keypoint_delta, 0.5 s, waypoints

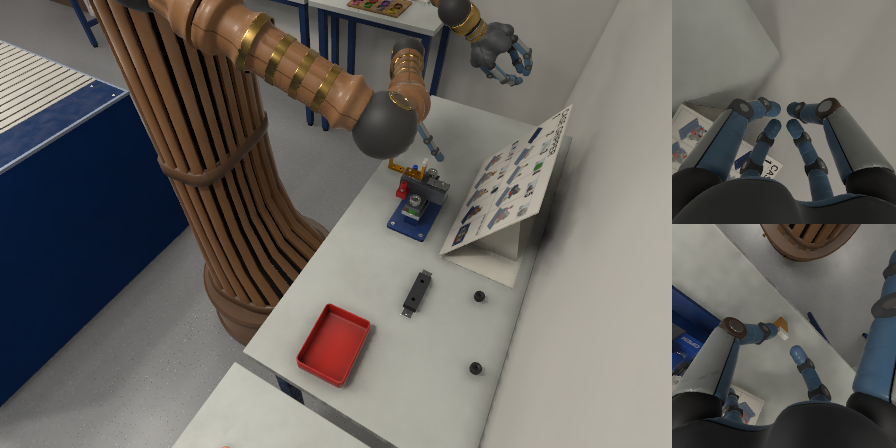R 173 763 920, -1 100 0, 48 0 88, 33, tips 0 -26 179, 146 0 158, 0 27 179, -143 0 160. L 531 607 1054, 79 60 -8, 32 -29 90, 19, tips 0 19 179, 20 0 179, 0 -19 179, -19 0 179. Base. Camera 845, 0 78 63, 100 0 0

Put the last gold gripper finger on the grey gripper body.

R500563498498501497504501504t500500500i500500501m500501500r496500496 L500500500t500501500i500501500m500500500r500500500 B500500500
